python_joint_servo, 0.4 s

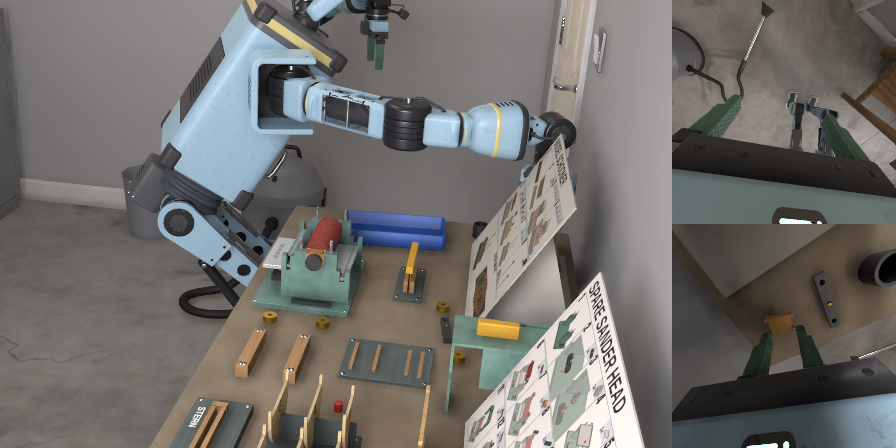R joints 123 56 -91 54 90 -89 123, 595 -556 39, 0 -1 -100, -81 58 -1, 33. L joints 141 63 -78 125 -66 108 -113, 386 281 211, 0 0 -100, 0 -100 0, 110. Torso joints 318. Base. Camera -163 -2236 752, 17 91 -38, 99 -16 4
right.servo_j([2.143, 0.981, -1.580, 0.944, 1.564, -1.561, 2.153])
right.gripper.move(0.033)
left.servo_j([2.465, 1.098, -1.358, 2.177, -1.152, 1.882, -1.980])
left.gripper.move(0.110)
torso.move(0.318)
base.move(0.000, 0.000, 0.000)

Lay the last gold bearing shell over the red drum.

right.servo_j([2.292, 1.170, -1.596, 1.421, 1.606, -1.692, 2.264])
right.gripper.move(0.030)
left.servo_j([2.471, 1.097, -1.354, 2.174, -1.147, 1.887, -1.979])
torso.move(0.315)
